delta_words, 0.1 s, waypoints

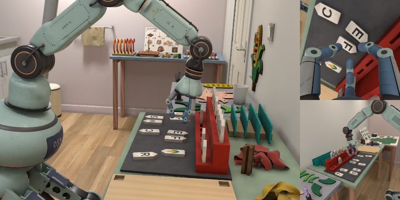R 117 379 1126, -22 97 6, 97 22 -9, 39, tips 0 -27 146, 24 14 147, -24 14 147. Base. Camera 1204, 1 27 96, 100 -2 0

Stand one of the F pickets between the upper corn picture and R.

R left 7 down 19 near 19 tipleft 15i499500499m500500499 B501500500
